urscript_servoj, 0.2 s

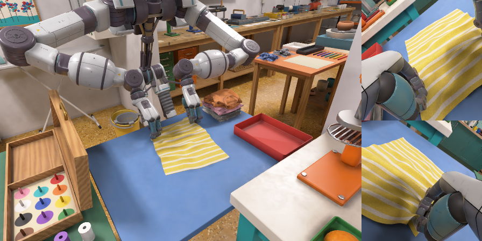R joints 90 73 -106 133 17 -62 89, 518 -279 18, 1 0 -100, 100 -6 1, 0, tips 23 54 147, 30 72 151, 6 73 151. L joints 78 28 -91 123 18 -90 86, 527 -72 18, 1 1 -100, -99 14 -1, 0, tips 23 -57 146, 30 -70 151, 6 -74 151. Torso joints 486. Base. Camera 1302 -621 585, -73 46 -51, 55 83 -5
servoj([1.5670, 1.2659, -1.8493, 2.3251, 0.2950, -1.0805, 1.5534]) # right
rq_move(255) # right
set_thumb([0.023, 0.054, 0.147]) # right
set_index([0.030, 0.072, 0.151]) # right
set_middle([0.006, 0.073, 0.151]) # right
servoj([1.3535, 0.4933, -1.5866, 2.1513, 0.3063, -1.5733, 1.4928]) # left
rq_move(255) # left
set_thumb([0.023, -0.057, 0.146]) # left
set_index([0.030, -0.070, 0.151]) # left
set_middle([0.006, -0.074, 0.151]) # left
set_torso([0.486])
set_base([0.000, 0.000, 0.0000])

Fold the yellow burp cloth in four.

servoj([1.5606, 1.2656, -1.8505, 2.3244, 0.2863, -1.0791, 1.5584]) # right
set_thumb([0.024, 0.067, 0.142]) # right
set_index([0.030, 0.061, 0.147]) # right
set_middle([0.006, 0.069, 0.150]) # right
servoj([1.3500, 0.4926, -1.5885, 2.1516, 0.3013, -1.5739, 1.4944]) # left
rq_move(216) # left
set_thumb([0.021, -0.038, 0.153]) # left
set_index([0.030, -0.079, 0.155]) # left
set_middle([0.006, -0.079, 0.155]) # left
